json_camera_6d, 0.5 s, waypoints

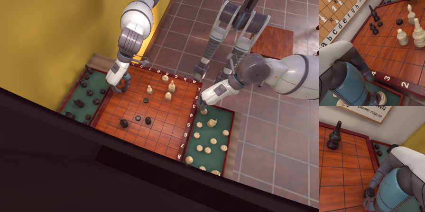R -189 -91 772, 2 38 93, -79 57 -22, 12, tips 21 34 153, 23 79 156, 9 54 86. L 217 -10 714, 1 38 93, 87 -46 18, 15, tips 21 -33 154, 23 -83 155, 8 -54 92. Base. Camera 754, -1 -38 -93
{"right": {"position": [-0.189, -0.091, 0.772], "rotation": [0.613, 0.728, -0.307, -0.790, 0.572, -0.220], "gripper": 0.012, "thumb": [0.021, 0.034, 0.153], "index": [0.023, 0.079, 0.156], "middle": [0.009, 0.054, 0.086]}, "left": {"position": [0.217, -0.010, 0.714], "rotation": [-0.496, -0.802, 0.333, 0.868, -0.463, 0.179], "gripper": 0.015, "thumb": [0.021, -0.033, 0.154], "index": [0.023, -0.083, 0.155], "middle": [0.008, -0.054, 0.092]}, "base": [0.000, 0.000, 0.000]}

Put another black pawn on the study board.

{"right": {"position": [-0.171, -0.076, 0.769], "rotation": [0.647, 0.703, -0.297, -0.763, 0.603, -0.234], "gripper": 0.000, "thumb": [0.021, 0.040, 0.153], "index": [0.023, 0.074, 0.155], "middle": [0.009, 0.054, 0.086]}, "left": {"position": [0.229, 0.008, 0.726], "rotation": [-0.497, -0.801, 0.334, 0.867, -0.464, 0.179], "gripper": 0.015, "thumb": [0.021, -0.033, 0.153], "index": [0.023, -0.083, 0.155], "middle": [0.008, -0.054, 0.093]}, "base": [0.000, 0.000, 0.000]}
